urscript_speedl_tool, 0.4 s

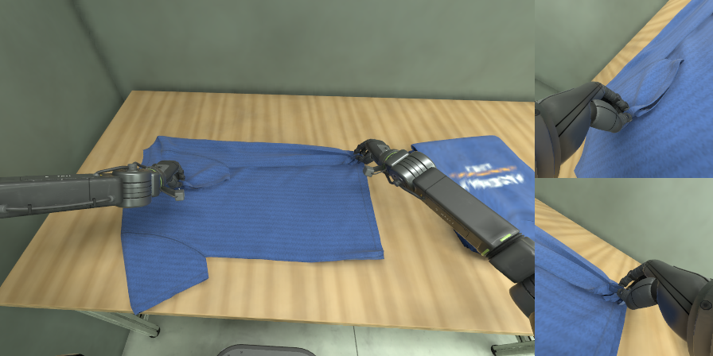R 268 546 503, -22 91 35, 4 -35 94, 0, tips 16 44 100, 19 55 107, 3 44 103, -10 44 102, -24 45 92. L -242 551 415, 1 98 17, -5 17 -98, 0, tips 15 -40 102, 19 -50 106, 5 -45 104, -11 -41 103, -24 -42 92. Base. Head 3 52. Camera 574, 0 78 62, 100 0 0

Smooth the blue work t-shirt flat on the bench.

speedl(in_tool([-0.009, 0.041, 0.008, 0.00, 0.00, 0.00]), a=5) # right
rq_move(255) # right
set_thumb([0.000, 0.000, 0.000]) # right
set_index([0.000, 0.000, 0.000]) # right
set_middle([0.000, 0.000, 0.000]) # right
set_ring([0.000, 0.000, 0.000]) # right
set_little([0.000, 0.000, 0.000]) # right
speedl(in_tool([0.000, 0.000, 0.000, 0.00, 0.00, 0.00]), a=5) # left
rq_move(255) # left
set_thumb([0.000, 0.000, 0.000]) # left
set_index([0.000, 0.000, 0.000]) # left
set_middle([0.000, 0.000, 0.000]) # left
set_ring([0.000, 0.000, 0.000]) # left
set_little([0.000, 0.000, 0.000]) # left
set_base([0.000, 0.000, 0.000])
set_head([0.00, 0.00])
